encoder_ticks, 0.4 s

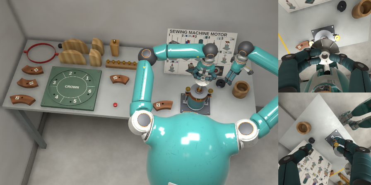R joints 106 75 -65 113 110 -100 -78, 413 -215 307, 0 0 -100, -78 62 0, 67, tips 0 -43 146, 12 41 147, -12 41 147. L joints 115 31 -67 93 -76 97 -16, 398 -56 292, 0 -1 -100, -26 -97 1, 18, tips 0 19 129, 12 -15 131, -12 -16 131. Torso joints 460. Base. Camera -573 157 1668, 52 7 -85, 12 -99 -1
3249,2905,1309,3330,3303,915,1162,67,0,-43,146,12,41,147,-12,41,147,3362,2402,1280,3109,1188,3149,1864,18,0,19,129,12,-15,131,-12,-16,131,460,0,0,2048

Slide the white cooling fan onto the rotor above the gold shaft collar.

3249,2905,1309,3329,3302,915,1162,66,0,-43,146,12,42,147,-12,41,147,3350,2400,1273,3112,1177,3140,1863,3,0,13,127,12,-10,128,-12,-11,128,460,0,0,2048
